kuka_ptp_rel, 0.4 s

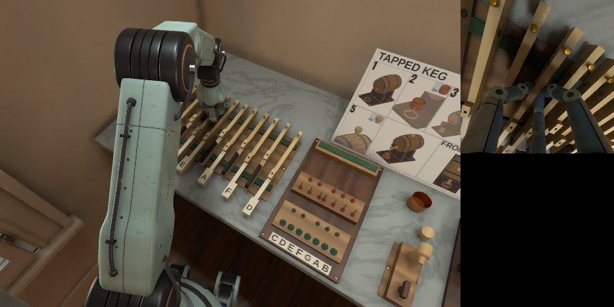R joints -1 37 82 0 51 114, 553 12 21, -1 0 -100, -39 -92 1, 6, tips 0 -15 146, 6 7 143, -6 7 143. Torso joints 208. Base. Camera -52 -169 743, 54 12 -84, 17 -98 -2

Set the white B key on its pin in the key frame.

PTP_REL {A1 -0.01, A2 -2.35, A3 -0.62, A4 0.01, A5 2.96, A6 -0.02}
GRIP(15.8)
SET_thumb({thumb_x 0.0, thumb_y 2.5, thumb_z -1.0})
SET_index({index_x -6.8, index_y -1.1, index_z -5.2})
SET_middle({middle_x 6.8, middle_y -1.6, middle_z -5.2})
